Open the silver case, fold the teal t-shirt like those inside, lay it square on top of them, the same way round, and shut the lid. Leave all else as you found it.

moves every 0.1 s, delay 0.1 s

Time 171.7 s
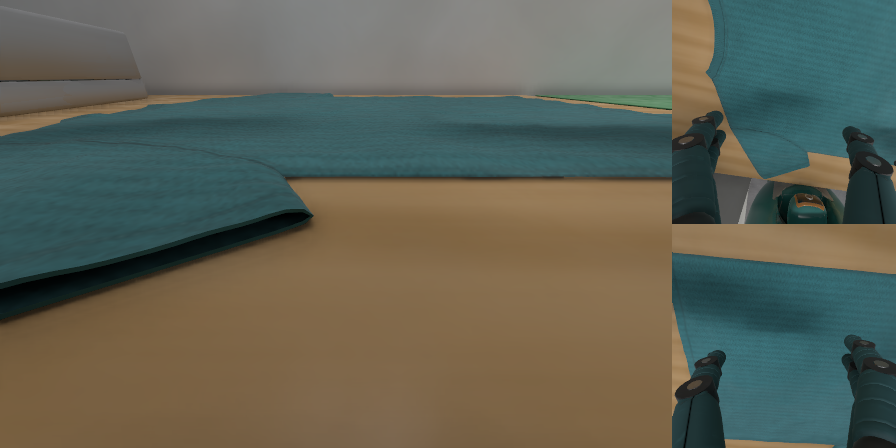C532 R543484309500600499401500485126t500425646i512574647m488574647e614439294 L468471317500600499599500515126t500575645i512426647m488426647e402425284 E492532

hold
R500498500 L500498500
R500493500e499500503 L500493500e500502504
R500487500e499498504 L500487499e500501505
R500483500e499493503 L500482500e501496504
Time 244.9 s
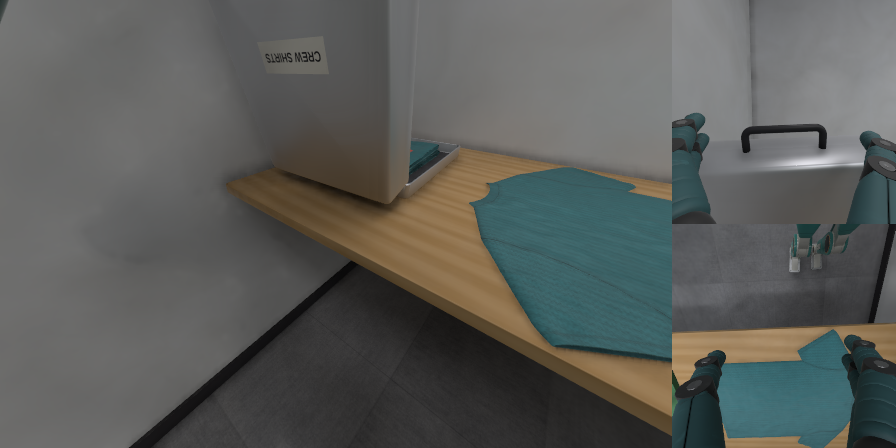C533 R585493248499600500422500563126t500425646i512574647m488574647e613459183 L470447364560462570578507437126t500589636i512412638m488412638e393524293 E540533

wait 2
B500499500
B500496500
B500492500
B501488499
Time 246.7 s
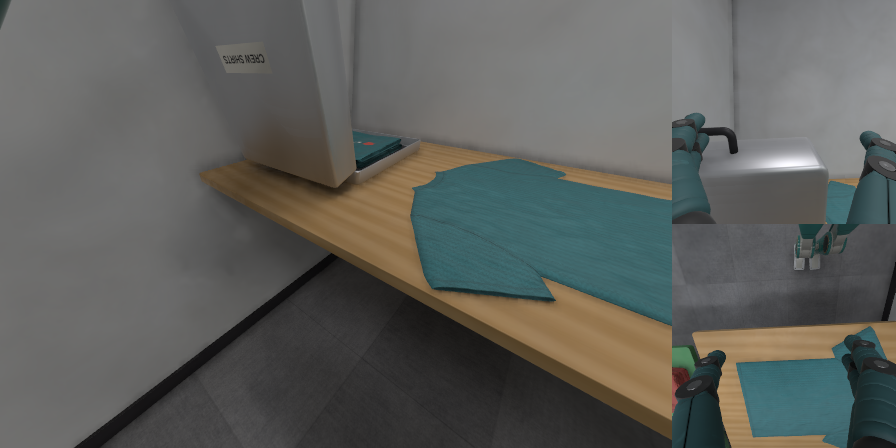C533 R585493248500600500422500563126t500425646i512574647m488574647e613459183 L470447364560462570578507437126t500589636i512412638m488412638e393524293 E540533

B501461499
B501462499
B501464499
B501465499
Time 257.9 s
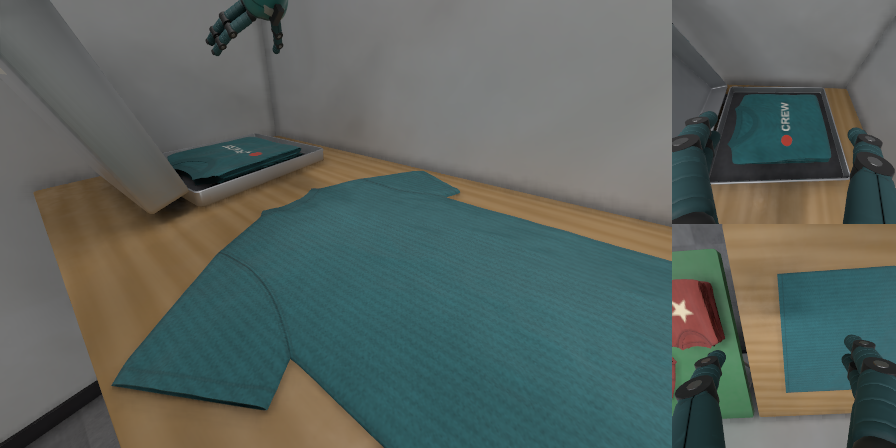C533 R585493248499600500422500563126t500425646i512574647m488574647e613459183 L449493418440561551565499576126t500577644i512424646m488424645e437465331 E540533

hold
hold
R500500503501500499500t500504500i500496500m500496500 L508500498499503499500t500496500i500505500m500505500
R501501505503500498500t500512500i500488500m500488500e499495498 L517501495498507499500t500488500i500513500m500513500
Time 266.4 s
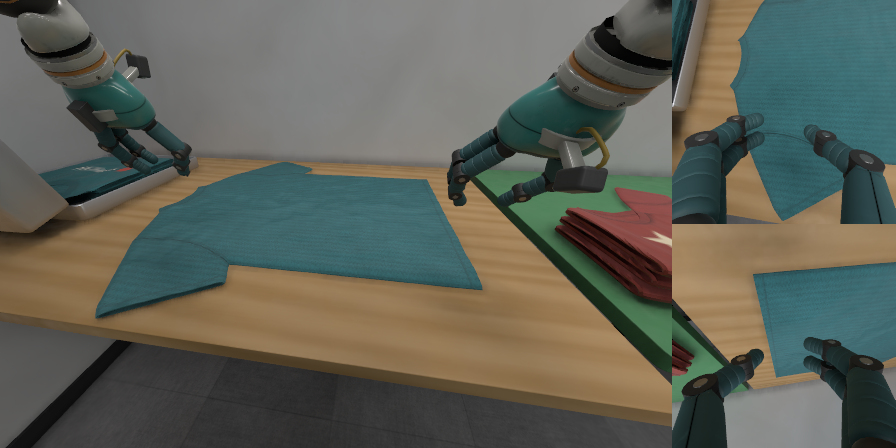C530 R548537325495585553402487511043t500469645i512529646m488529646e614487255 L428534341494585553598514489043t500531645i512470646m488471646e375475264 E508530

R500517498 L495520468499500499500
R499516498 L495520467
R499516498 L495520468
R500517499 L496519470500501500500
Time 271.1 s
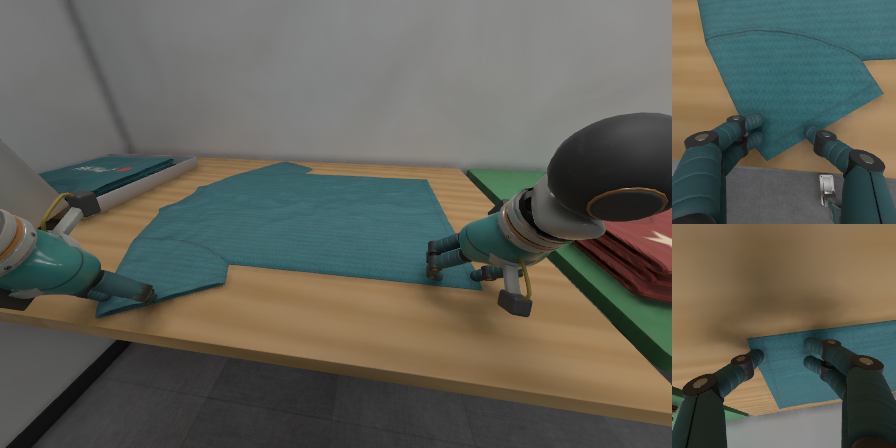C530 R546566323496586551402488512043t500469645i512529646m488529646e610503253 L426566310496586551598512487043t500531645i512470646m488471646e367485251 E508530

L500504500
hold
R500505500499500501500
R500504500 Lt500502501
Lt500503501
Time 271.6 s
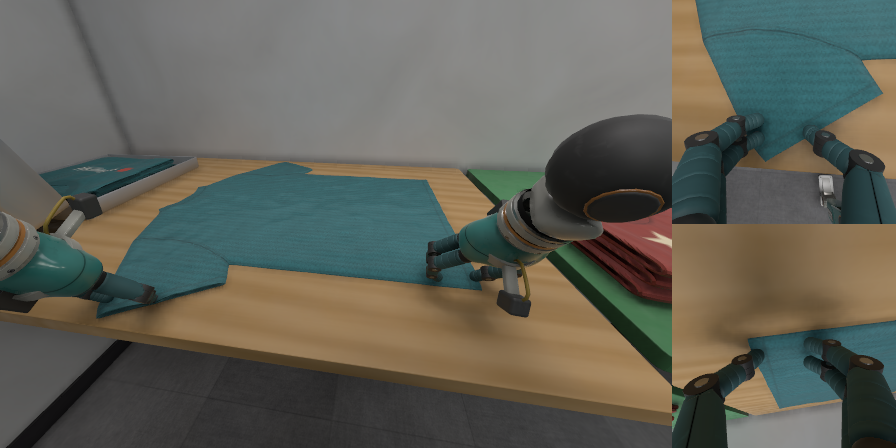C530 R546566323496586551401488513042t500470645i512529646m488529646e610503253 L427566310497586551599511487042t500529645i512470646m488471646e367485251 E508530

Rt500499501
hold
Lt500504501
Rt500498501
R499504500t500505500i500496500m500496500 Lt500497501i500505500m500504500
R498503500 L500503500500499502500
R497503500500500502500 L500502500t500496500m500504500
R496503501t500505500i500496501m500496501 L499502501499500503500t500495500i500505500m500504500
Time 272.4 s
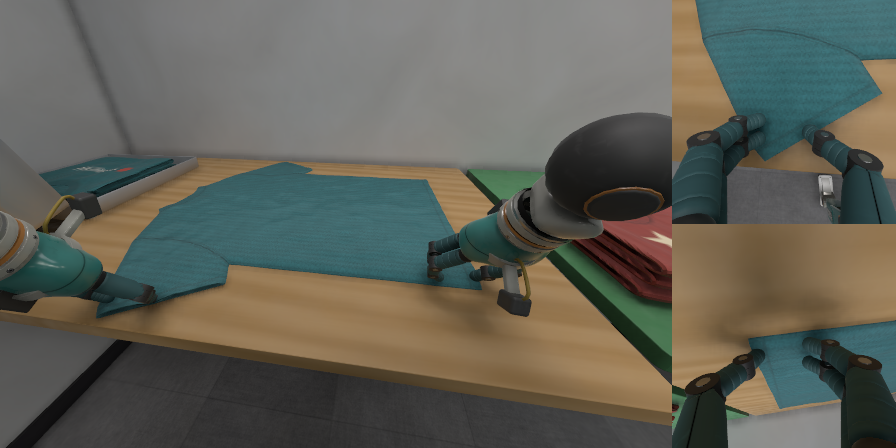C530 R546565323496586551402488513037t500472646i512526646m488526646e610503253 L427566310496586552599512488036t500527645i512474646m488474646e367486251 E508530

R496503501500500502500t500505500i500496501m500496501 Li500505500m500504500
R496503500t500505500i500496500m500496500 L499503501500500502500t500496500m500504500
R496503500500500502500t500505500i500495500m500494500 L499503500t500496500i500505500m500504500
R496503500t500505500i500495500m500494500 L499502500500499502500t500496500i500504500m500504500
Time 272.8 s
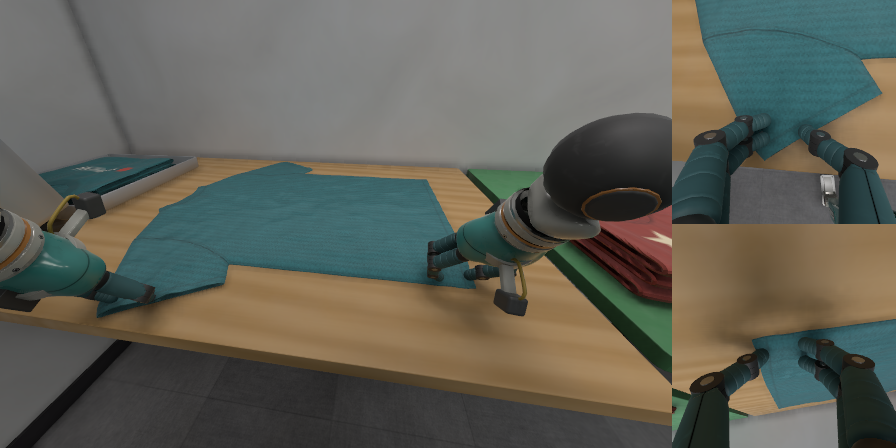C530 R545565323495585552402487513028t500476646i512522647m488522647e609504253 L427566310495586552598513487027t500523645i512479646m488478646e367486252 E508530

R496503500499500502500t500505500i500495500m500495500 L499503500t500496500i500504500m500504500
R496503500t500505500i500495500m500495500 L500503500500500502500t500496500i500504500m500504500
R497504500500500502500t500505500i500495500m500494500 Lt500496500i500504500m500504500
R497504500t500505500i500495500 Li500504500m500504500
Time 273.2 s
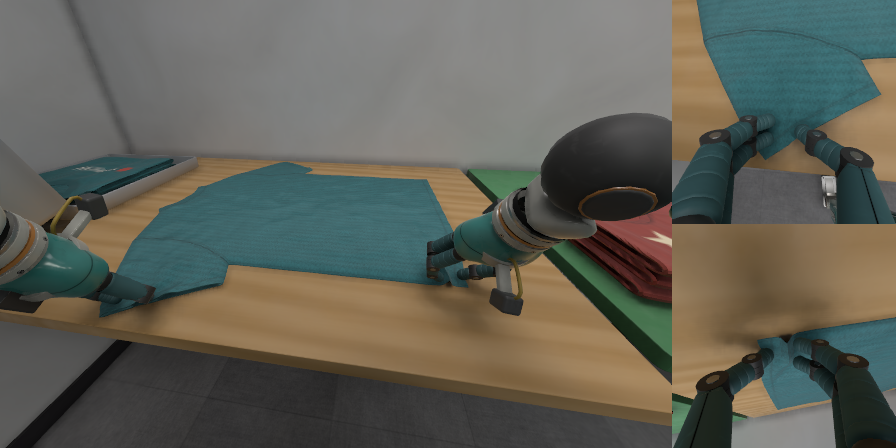C530 R543566323493585552402484513016t500482646i512516646m488515647e609504253 L428566310494585552598515487018t500519645i512484646m488483646e368487252 E508530

R498504500t500505500i500496501m500494500 L499503500t500496500i500505500m500504500
R497504500t500505500i500496501m500494500 L500504500500500502500m500504500
R498504500499500501500t500505500i500496501m500494500 Lt500496500i500505500m500504500
R498504500t500505500i500496501m500494500 L501503499i500505500m500505500
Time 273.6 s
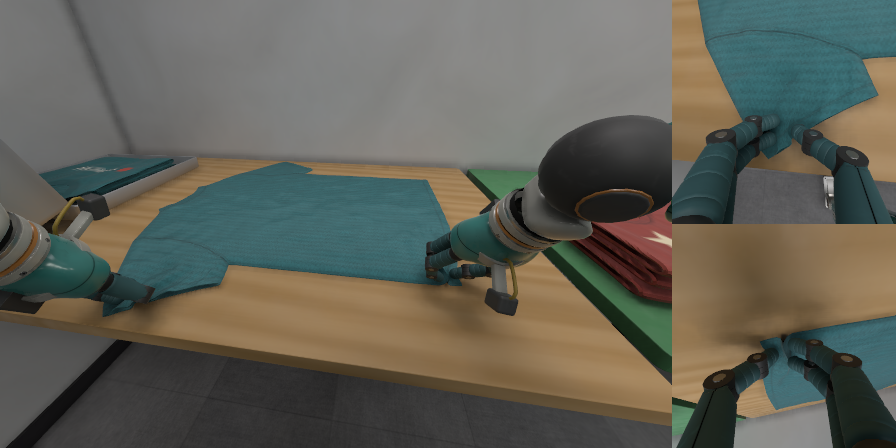C530 R542565324492585552402483513004t500488646i512510646m488509647e609505253 L428566310492585552598517487011t500515645i512489646m488484647e368488253 E508530

Rt500506500i500496501m500494500 L501503499499500501500t500496501i500505500
Rt500506499i500496500m500494499 Lt500496501i500505500m500505500
Rt500506499i500495500m500494499 Lt500496500i500505500m500506499
Rt500502499i500495500 Lt500494500i500505500m500507499
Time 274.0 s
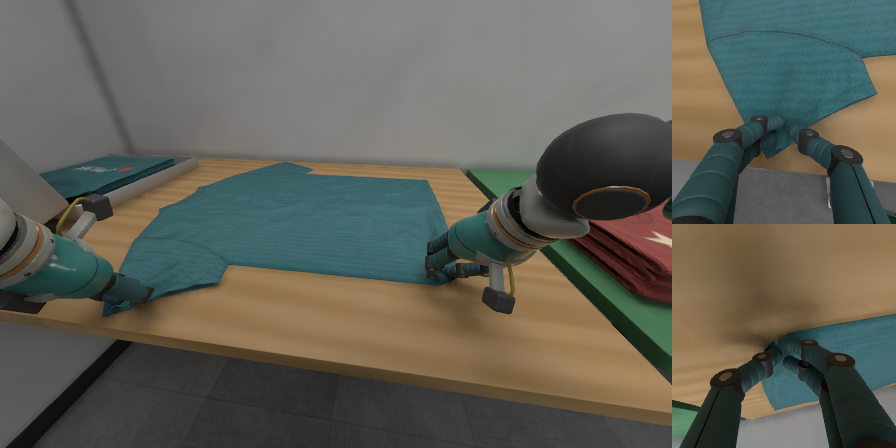C530 R542565324491585552402482513000t500490647i512508647m488505648e609505253 L428566310491585552598518487005t500511646i512494647m488485647e369488253 E508530

Rt500513494i500491496m500489495 Lt500494500i500505500
Rt500525486i500482491m500480489 Lt500495500m500507499
R501505500t500534478i500475486m500474484 Lt500494499m500507499
Rt500531479 Lt500494499
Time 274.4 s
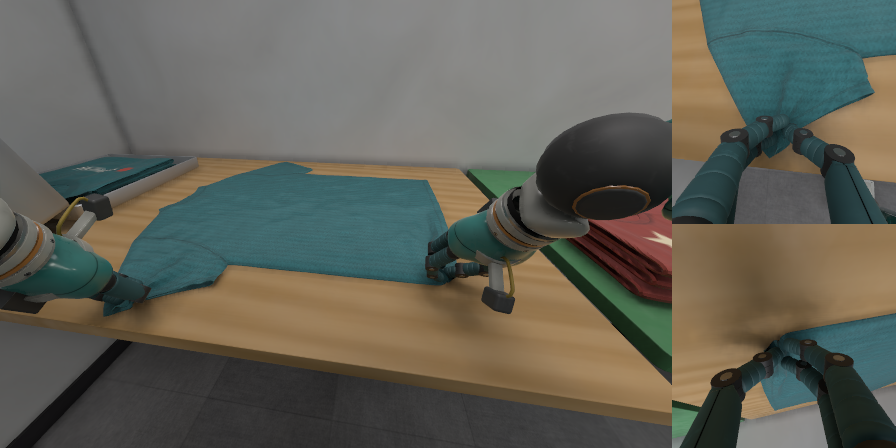C530 R542565324491585552402482513000t500494645i512507646m488494643e609505254 L428566310491585552597518487000t500506646i512497648m488486648e369488253 E508530

R501504499t500529481i500475487m500486491 L501503500m500508499
Rt500528481
Lm500509499
hold
Lm500509499
Lm500510498
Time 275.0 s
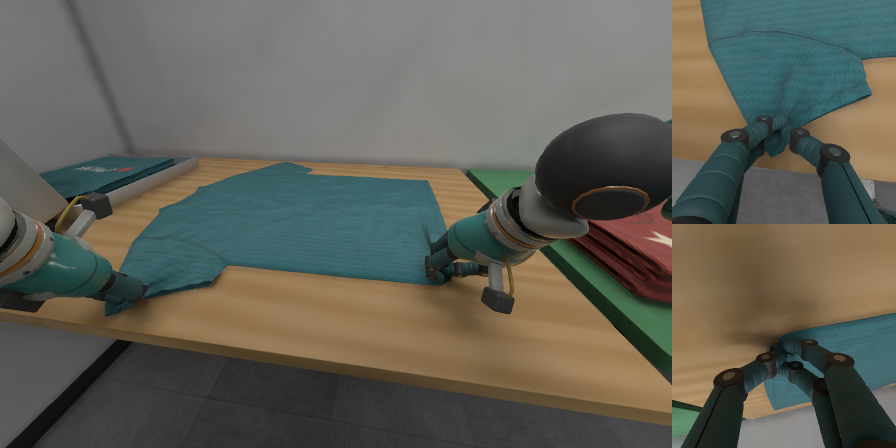C530 R542565324491585552402482513000t500495645i512507646m488493642e609505254 L428565310490585552597519487000t500504647i512496648m488490649e369488253 E508530

Lm500510498
L501504499t500497499m500509498
R501502500 L501500499499500498500t500486493i500512494m500514494
R501501500498499499500 L502495499498500497500t500475485i500521489m500523488
R501498500497499499500 L501489501498499498500t500469477i500527483m500526484
R501496500497499499500 L500485502498499498500t500476484i500523487m500517490
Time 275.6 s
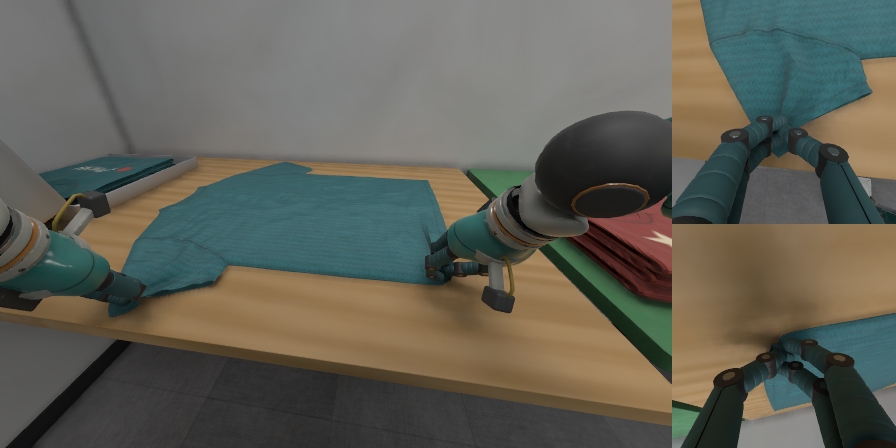C530 R542565323492586550402483512000t500495645i512507646m488493642e608504254 L428563310492586550598516488000t500499644i512500646m488499645e368486253 E508530

R501493501497499499500t500526483i500477488m500489493 L500484503t500484490i500515492m500512494
R501493501497500499500t500521487i500481491m500493495 L500483503498500499500t500492495i500508496m500505498
R500493502496500499500t500515492i500486494m500497498 L501482504497500499500t500489494i500510495m500507497
R500493503496499499500t500513493i500488495m500498499 L501482506497500499500t500485491i500513493m500510495
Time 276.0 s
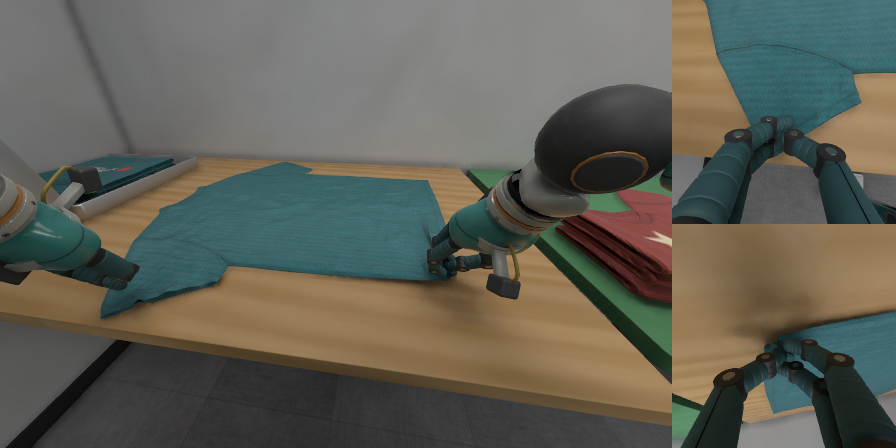C530 R542562324492588546402485513000t500495645i512507646m488493642e608501256 L428556311494587548598514488000t500497643i512503645m488501644e368480253 E508530

R501492503496499499500 L501483507498500499500t500482488i500515491m500512493
R501493503496500499500 L501483507498499499500t500509502i500493501m500495502
R500493504496500499500 L501484508498499499500i500493502
R500494504496500499500 L501485509497500499500
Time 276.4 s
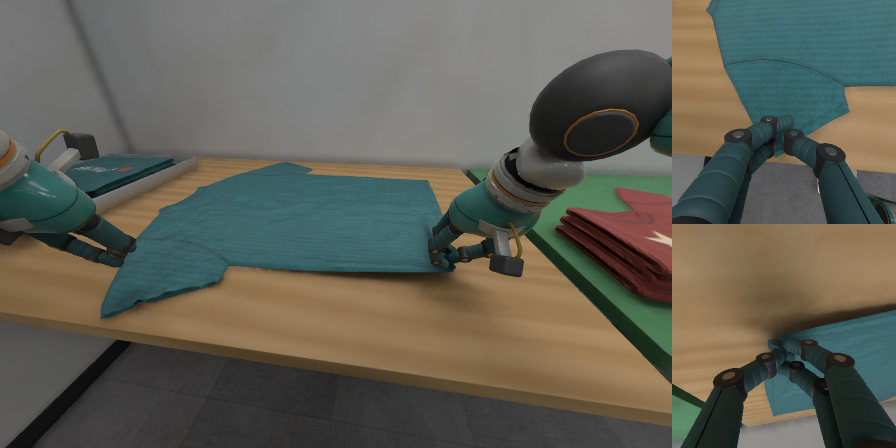C530 R542559325493591541402487512000t500494645i512508647m488494643e606498259 L429549314495589545599512488000t500498643i512501645m488500644e368476254 E508530

R501494504497500499500 L501486509498500499500t500501500i500499500m500499500
R501495504497500500500 L501487509498500499500t500500499i500500499
R500496504497499500500 L501490507t500502500i500498500m500497501
R500497503498499499500 L501492506499500499500t500506502i500495502m500495503
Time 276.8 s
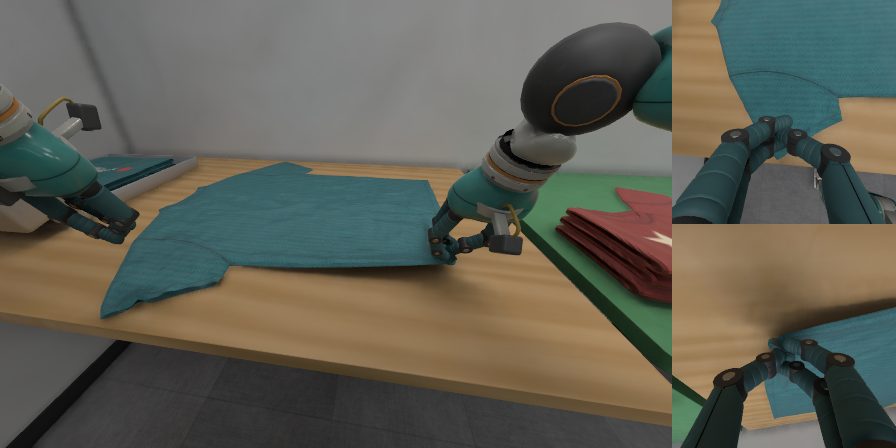C530 R542556327494593537401489513000t500494645i512508647m488494643e605496261 L429543318496590542599510487000t500499642i512501644m488501644e368474255 E508530

L501496504t500505502
R500500500 Lt500505502
Lt500506501i500494502m500494502
hold
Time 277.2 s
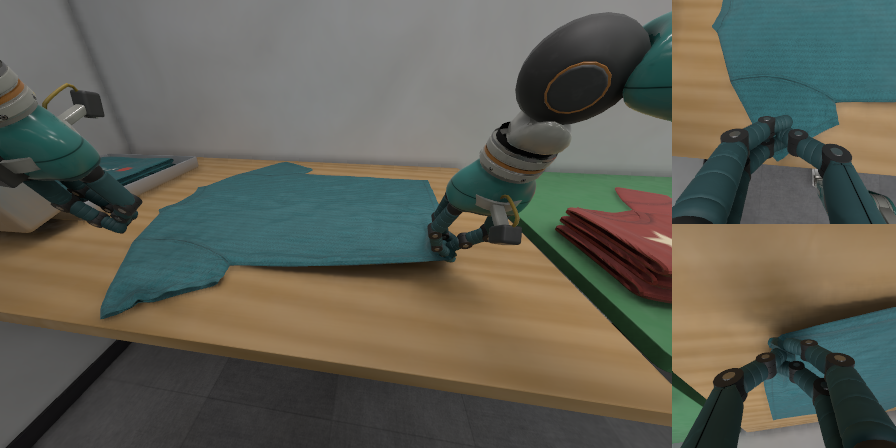C530 R542555327495593536401490512000t500494645i512508647m488494643e604495261 L429541319497591542599509487000t500500641i512501644m488501644e369473256 E508530

hold
Lt500506502i500493503m500493503
L499501500t500506502
R501502499 L499502500m500492503
Lt500507502i500492504
Lm500491504
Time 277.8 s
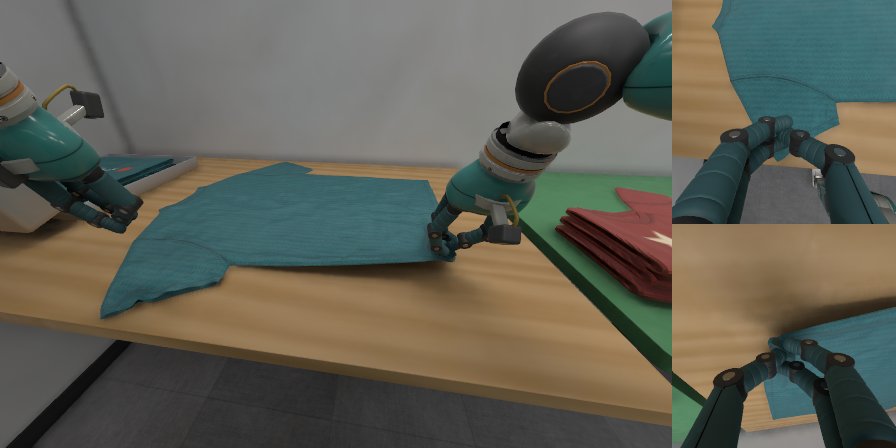C530 R543556327495593536401490512000t500494645i512508647m488494643e605495261 L429541319497591542599509487000t500501641i512501644m488501644e369473255 E508530

Li500491504
Lt500507502
Lt500509502i500488505m500488505
Lt500525508i500475509m500476510
Lt500554511i500446511m500450512
Lt500563505i500438501m500443504
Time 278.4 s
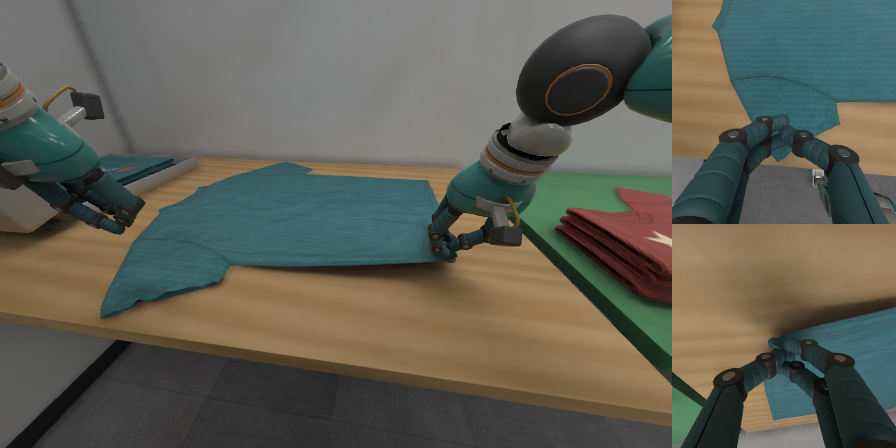C530 R543556327495593536401490512000t500494645i512508647m488494643e605495261 L429542319497591542599509487013t500516646i512485651m488485651e369473255 E508530

Lt500550497i500447492m500451495
Lt500530493i500469491
Li500486495m500485494
Lm500489495
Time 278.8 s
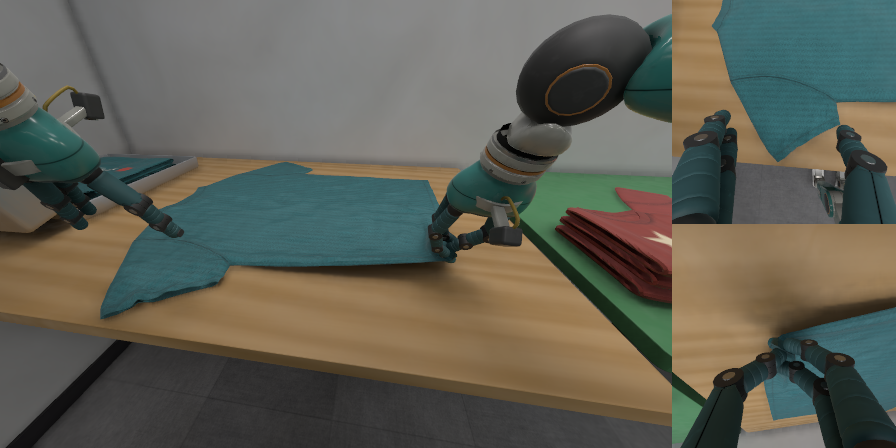C530 R543556327495593536401490512000t500494645i512508647m488494643e605495261 L429542319497591542599509487126t500576646i512424647m488433651e369473255 E508530

Lt500501499m500491496
L500501500t500491500i500510500m500502497
L500503499499500500500t500487500i500514500m500507497
L500504498t500488500m500508497
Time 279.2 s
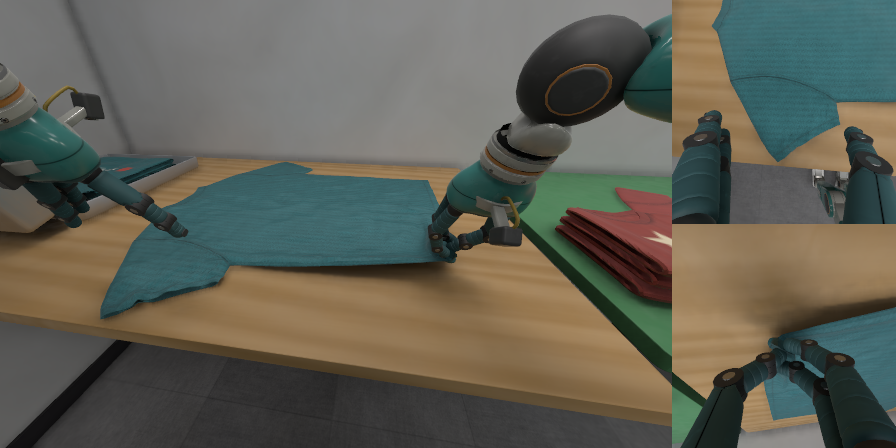C530 R543556327495593536401490512000t500494645i512508647m488494643e605495261 L429542319497591542599509487124t500572646i512430649m488432650e369474256 E508530

L499504498t500491500i500506498m500503497
L499505499t500493500i500508499m500507499
L499506499499500500500t500494500i500509499m500509499
L499506498t500493500i500510500m500510500
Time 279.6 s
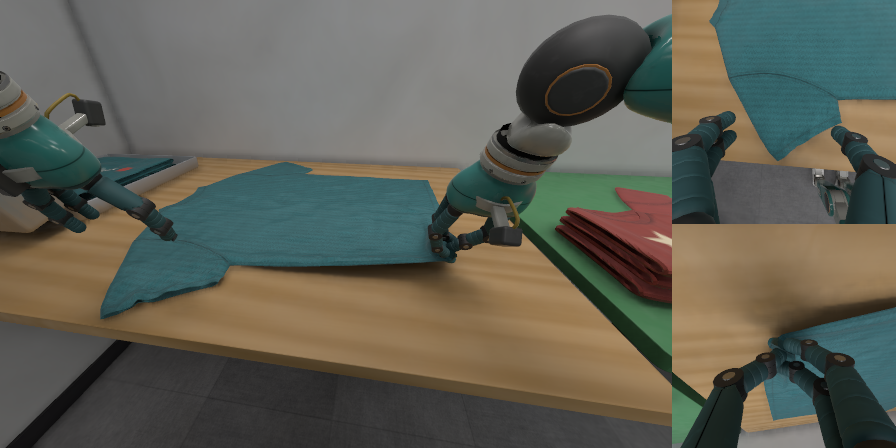C530 R543556327495593536401490512000t500494645i512508647m488494643e605495261 L429544318497591541599509487101t500560646i512442647m488441647e369474255 E508530

L499506498499500500500t500493500i500511500m500511500
L499506498t500493500i500512500m500512500
L499507498499500500500t500493500i500511500m500511500
L499507497t500493500i500511500m500511500
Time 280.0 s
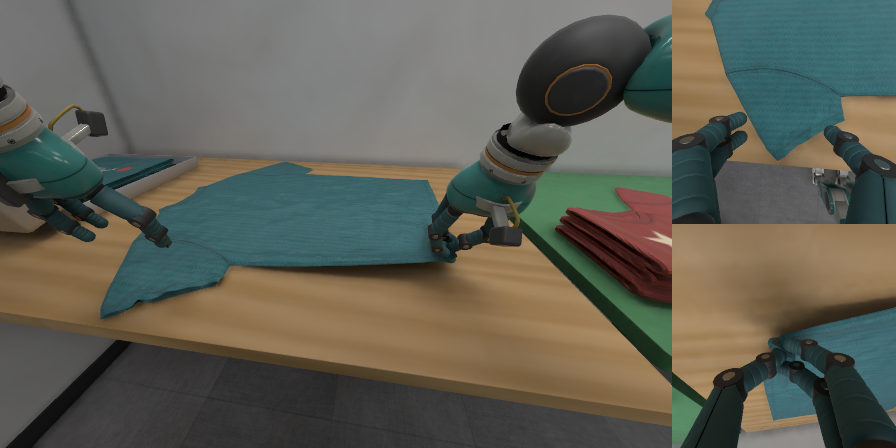C530 R543556327495593536401490512000t500494645i512508647m488494643e605495261 L428547317497592539599509487077t500551646i512457647m488456647e369475255 E508530

L499507498499500500500t500492500i500512500m500512500
L499508498498500500500t500492500i500505500m500510500
L499508498t500492500i500505500m500505500
L499508497499499500500t500489500i500503500m500503500
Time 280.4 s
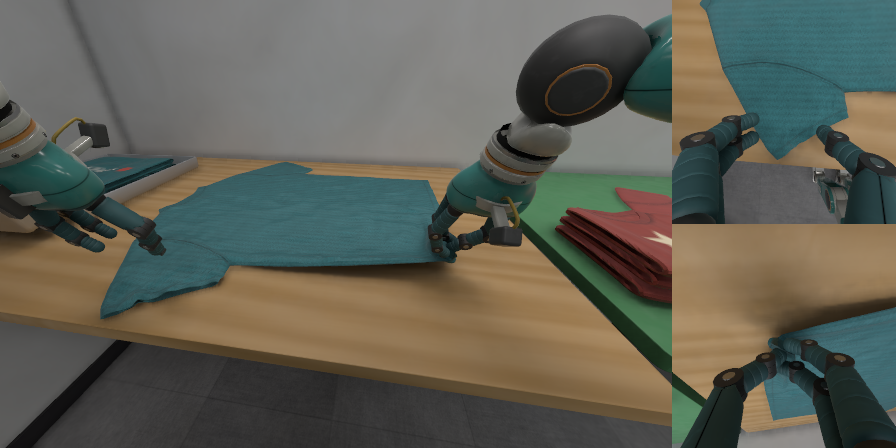C530 R543556327495593536401490512000t500494645i512508647m488494643e605496261 L428550316497593537599509487058t500541646i512466647m488467647e369477255 E508530

L499507497499499500500t500497499i500505499m500504499
L499508498499500500500t500487497i500513497m500512497
L499508498499500500500t500498500i500501500m500501500
L499508497499500500500t500488498i500507499m500506499
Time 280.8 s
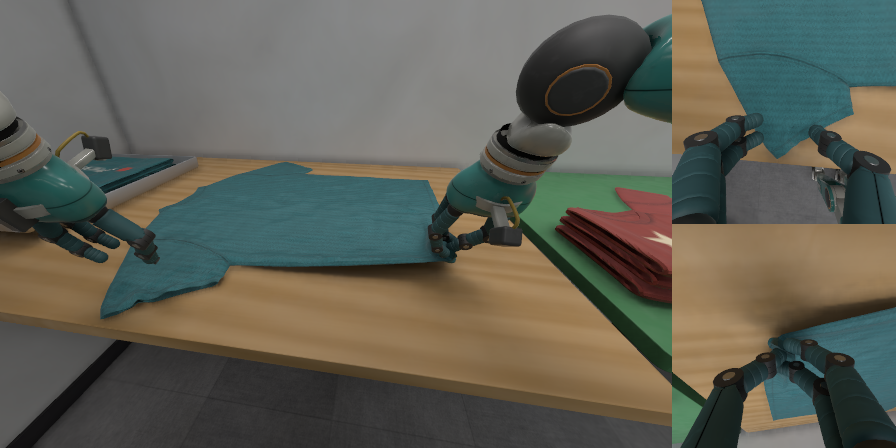C530 R543556327495593536401490512000t500494645i512508647m488494643e605496261 L427553315497593536599508487041t500532644i512474645m488474645e369478255 E508530

L499507498499500500500t500501501i500494501m500494501
L499507498499500500500
L499507498499500500500m500495501
L499508498499500500500
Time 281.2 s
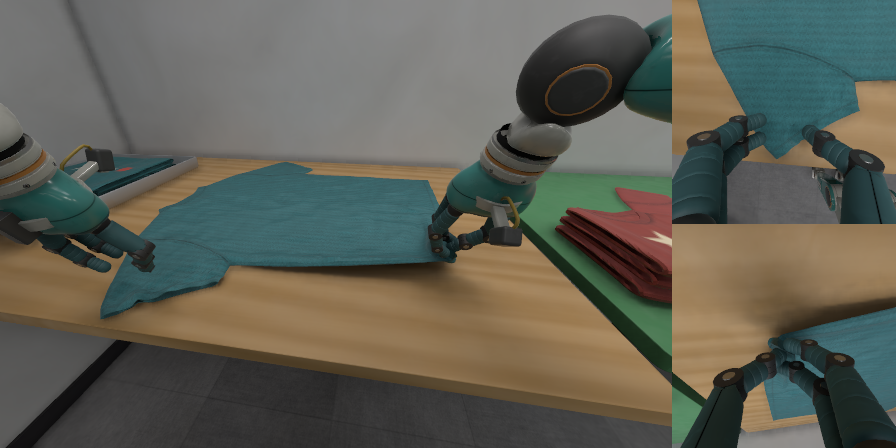C530 R543556327495593536401490512000t500494645i512508647m488494643e605495261 L427556314497594535599508488043t500531645i512470646m488470646e369480255 E508530

L499508498499500500500
L499507497499500500500e501499501
L499506497499500500500
L499505499499500500500
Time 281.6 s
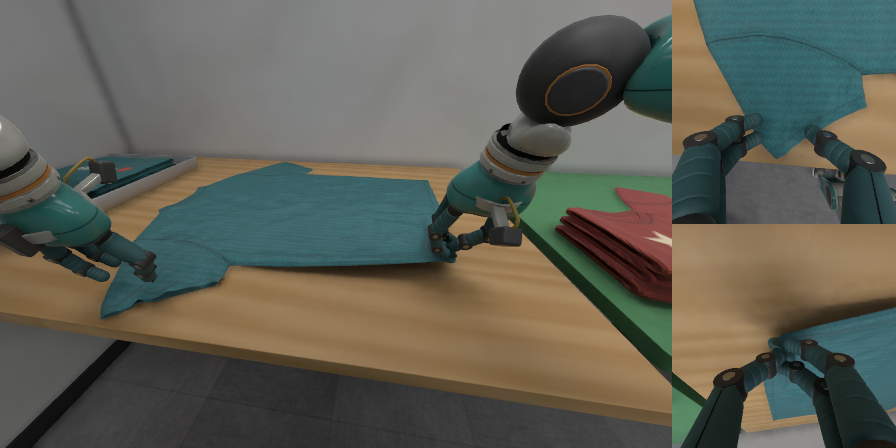C530 R543556327495593536401490512000t500494645i512508647m488494643e605495261 L427559313497594534599508487045t500532645i512469646m488469647e369480255 E508530

R500501500 L499507498
L499506498499500500500
L499505498
L500504499499500499500
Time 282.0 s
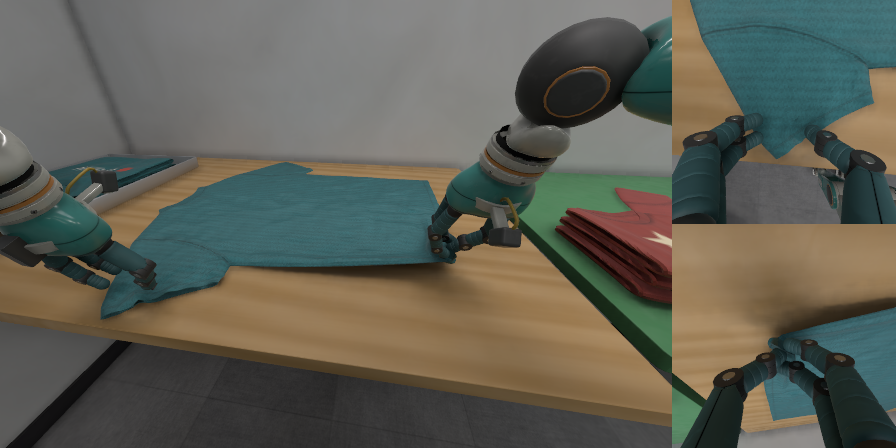C530 R543556327495593536401490512000t500494645i512508647m488494643e604496261 L426562312497595532599508487045t500532645i512469646m488469647e369481255 E508530

L500504499
L500503499
hold
hold
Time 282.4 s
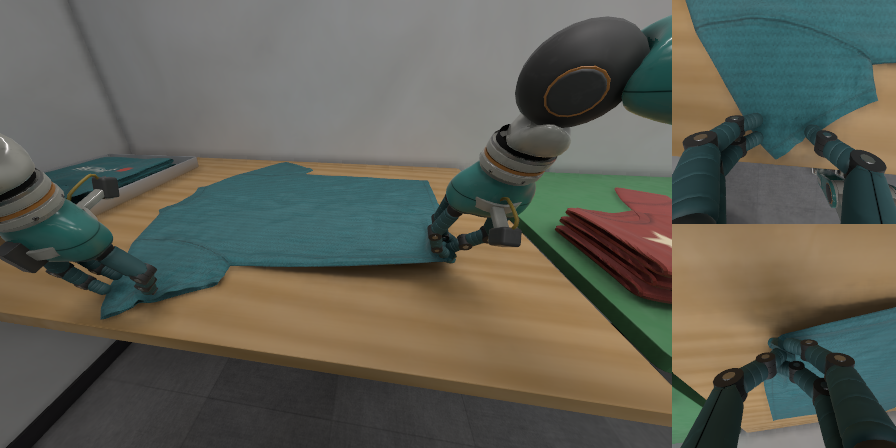C530 R542556327495593536401490512000t500494645i512508647m488494643e604496261 L426563312498595532599507487045t500532645i512469646m488469647e369482255 E508530

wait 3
L500499500
hold
L500499500
hold
hold
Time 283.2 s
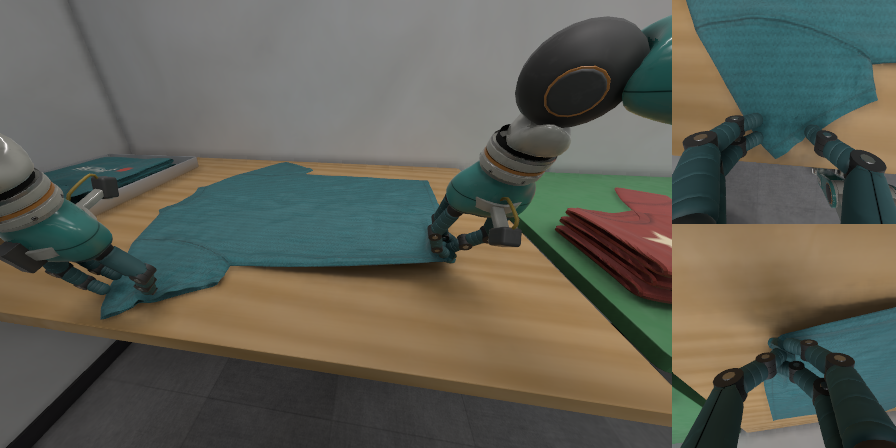C530 R543556327495593536401490512000t500494645i512508647m488494643e604496261 L426563312497595532599507487045t500532645i512469646m488469647e369482255 E508530

hold
L500501500
L500502500
L500503499
L500503499
L500503500
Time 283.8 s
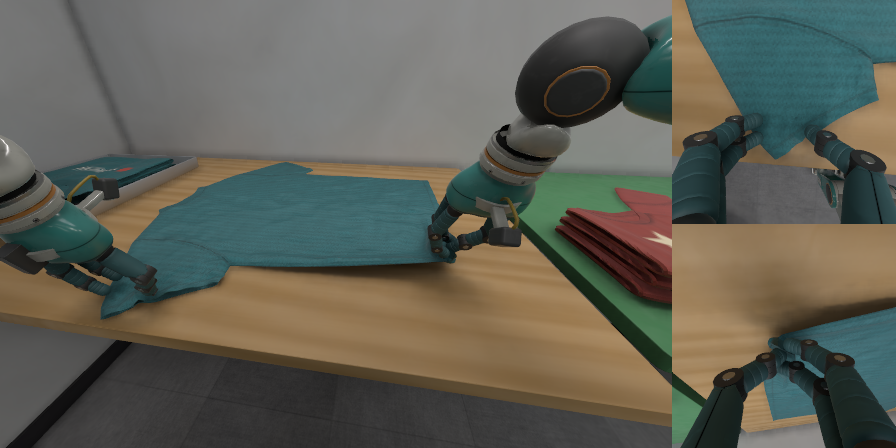C530 R543556327495593536401490512000t500494645i512508647m488494643e604496261 L426564312498595532599507487045t500532645i512469646m488469647e369482255 E508530

L499503500
L499503500
L500503500
L500503500
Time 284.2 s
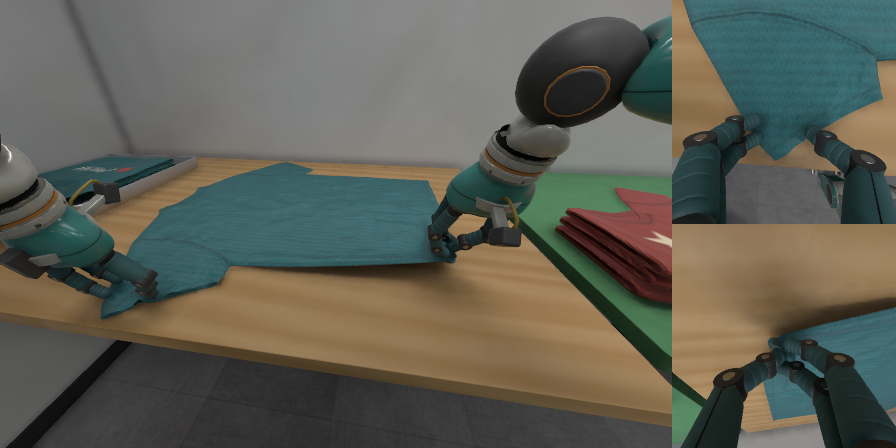C530 R543556327495593536401490512000t500494645i512508647m488494643e604496261 L426565312497595532599507487045t500532645i512469646m488469647e369483255 E508530

L500503500
L500503500
L500503500
L500503500
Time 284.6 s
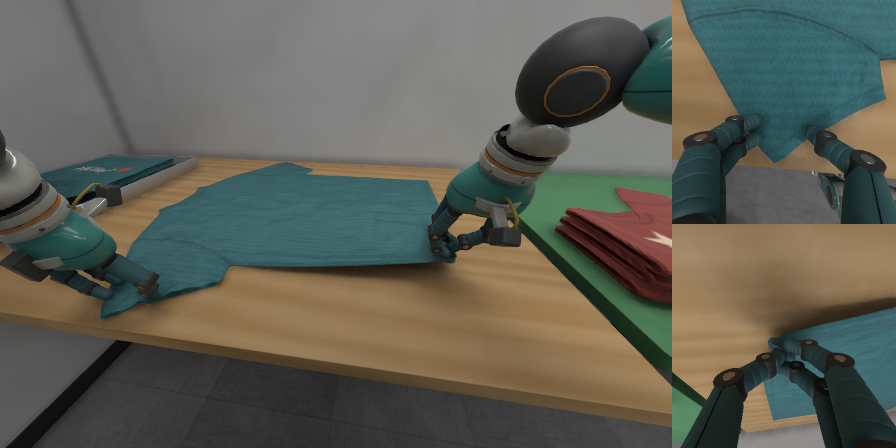C530 R543556327495593536401490512000t500494645i512508647m488494643e604496261 L426566312498595532599507487045t500531645i512469646m488469647e369483255 E508530

Lt500501501
Lt500502501
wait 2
L500503500t500496500i500504500m500505500
L500503500499500502500
Lt500496500i500504500m500505500
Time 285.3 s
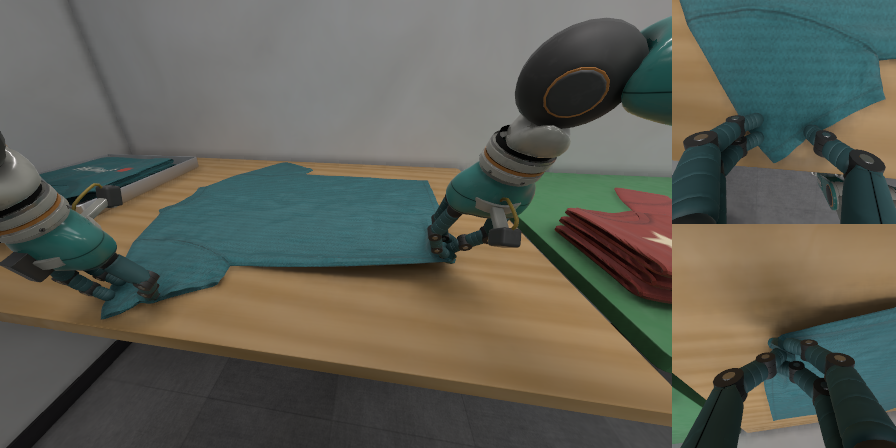C530 R542556327495593536401490512000t500494645i512508647m488494643e604496261 L426566312497595531599507487039t500529645i512472646m488473647e369484255 E508530

L500502499500499502500t500496500i500504500m500505500
Lt500496500i500504500m500505500
L500503499500500502500i500504500m500505500
L500503500500500502500t500496500i500504500m500505500
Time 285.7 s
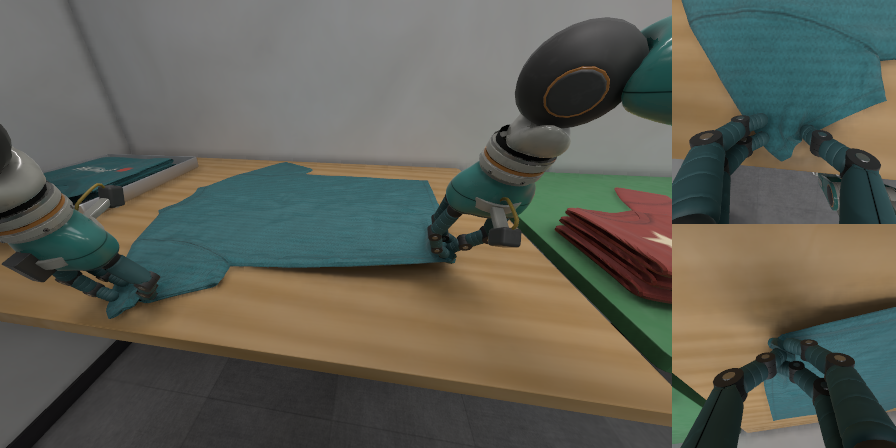C530 R542556327495593536401490512000t500494645i512508647m488494643e604496261 L427566312496595532599508488032t500525645i512476646m488477647e370484256 E508530

L500503500500500502500i500504501m500505500
L500502500500500502500t500497501i500504500m500505500
L500502499500500503500t500497501i500505500m500505500
Lt500497501i500505500m500505500
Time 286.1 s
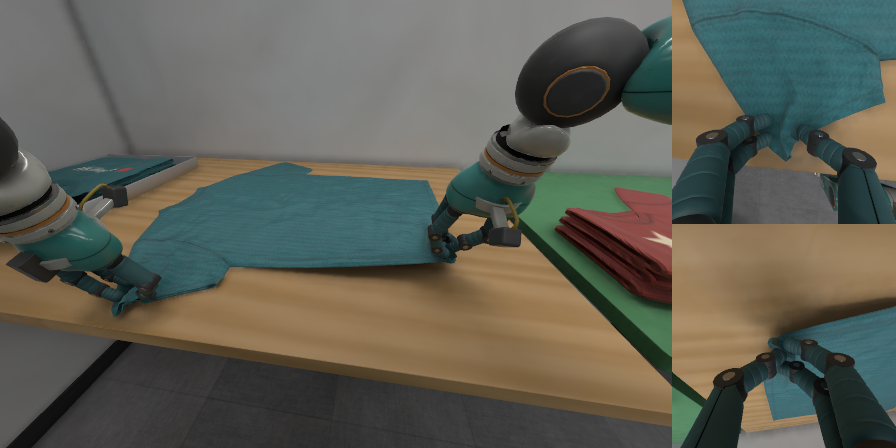C530 R543556327495593536401490512000t500494645i512508647m488494643e604496261 L427566312494595532599511487023t500522645i512480647m488483647e370485257 E508530

Lt500496500i500505500m500505500
L499503500500500502500t500496500i500505500m500505500
L500503500t500496500i500505500m500506500
L500503500500500502500t500496501i500505500m500506500
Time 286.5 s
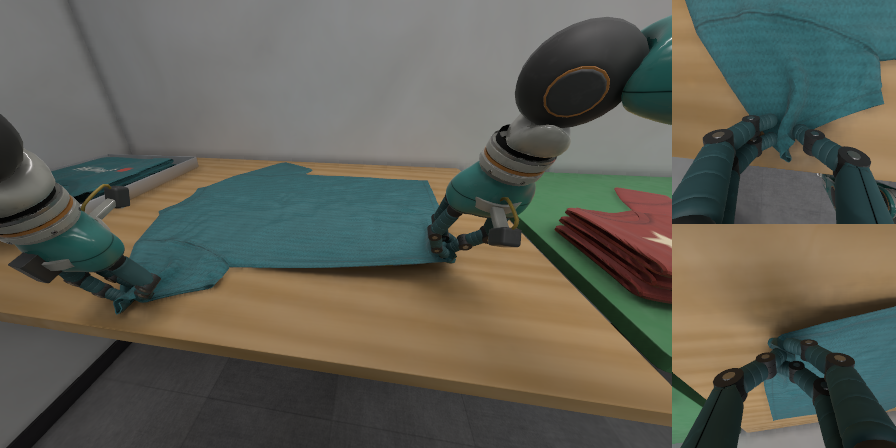C530 R542556327495593536401490512000t500494645i512508647m488494643e604496261 L427566312492594532598512487013t500517645i512486647m488488647e371485257 E508530

L500502499t500496501i500505500m500506500
L500503499500500501500t500496500i500505500m500506499
L500503500t500495500i500505500m500507499
Lt500495500i500505500m500507499
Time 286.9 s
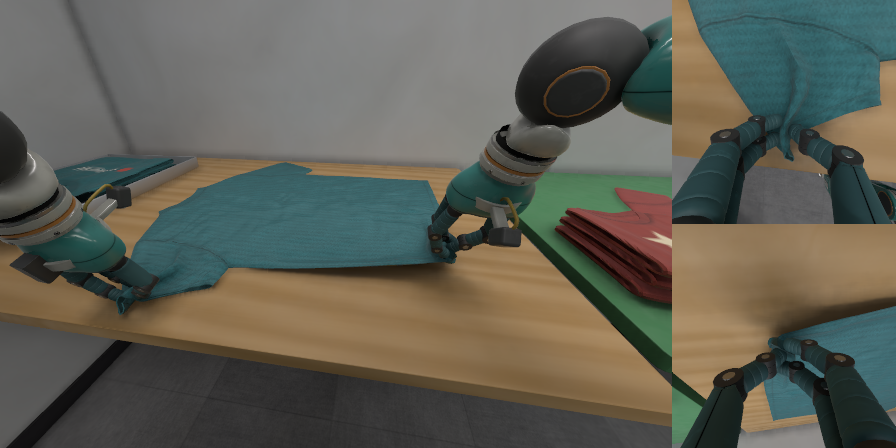C530 R543556327495593536401490512000t500494645i512508647m488494643e604496261 L427566312491594533598514487004t500512645i512492647m488492647e371486258 E508530

L500502500t500495500i500506500
Lt500494500i500506500m500507500
Lt500493499i500506499m500507499
Lt500491496i500507497m500508497
